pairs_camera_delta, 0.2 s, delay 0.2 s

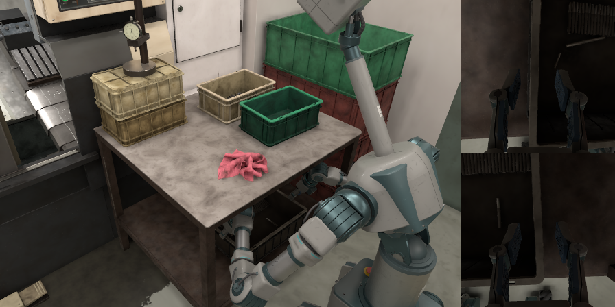R 298 190 1730, -32 52 79, 75 -37 55, 44. L -12 321 1537, -25 50 83, 74 -45 49, 44. Base. Camera 1526, 1 -83 -56

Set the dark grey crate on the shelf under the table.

R: position x=+47 y=+24 z=-49 rotation rx=-0.1 ry=+0.1 rz=-0.2 | L: position x=+63 y=+32 z=-61 rotation rx=+4.2 ry=+3.3 rz=-4.7 | base forward=+0 left=+0 turn_left=+0.0
